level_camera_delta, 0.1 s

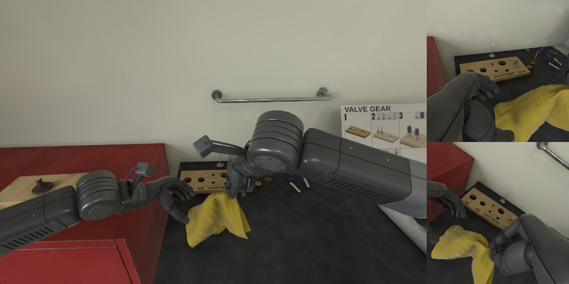R 38 329 349, -14 99 -1, -6 0 100, 0, tips 18 40 123, 23 54 127, 7 51 125, -13 47 121, -28 49 109. L -77 398 377, 67 74 -3, -5 0 -100, 71, tips 15 -4 125, 21 -90 125, 4 -90 125, -13 -90 122, -28 -92 108. Base. Head 9 20. Camera 502, -1 48 88, 100 2 0

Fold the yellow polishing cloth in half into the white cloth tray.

R500500500t504538477i494468483m498488493r500500500l500500500 L504505500500500500501t500500500i500500500m500500500r500500500l500500500 B500500500
